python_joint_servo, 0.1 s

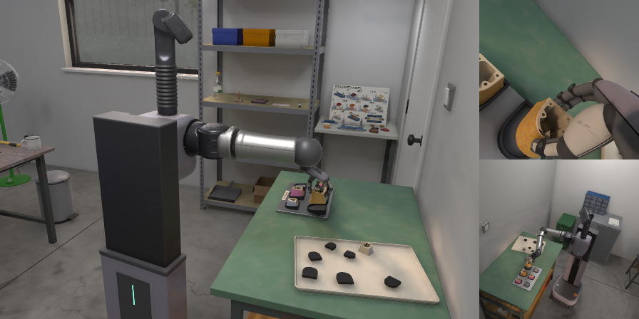R joints 91 84 73 112 49 87 -61, 428 -417 910, 9 3 -100, 12 -99 -2, 45, tips 13 9 104, 20 67 106, 6 68 105, -8 36 47. Torso joints 797. Base. Camera -926 -713 1505, 86 40 -33, 43 -90 2
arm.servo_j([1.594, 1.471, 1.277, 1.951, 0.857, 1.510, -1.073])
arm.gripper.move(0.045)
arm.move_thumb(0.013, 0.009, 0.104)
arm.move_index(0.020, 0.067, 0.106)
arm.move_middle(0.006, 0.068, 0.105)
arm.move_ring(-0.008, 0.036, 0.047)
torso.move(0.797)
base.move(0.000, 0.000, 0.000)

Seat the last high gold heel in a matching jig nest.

arm.servo_j([1.582, 1.446, 1.262, 1.948, 0.831, 1.492, -1.056])
arm.gripper.move(0.030)
arm.move_thumb(0.014, 0.030, 0.101)
arm.move_index(0.019, 0.056, 0.104)
arm.move_middle(0.005, 0.058, 0.103)
arm.move_ring(-0.008, 0.035, 0.047)
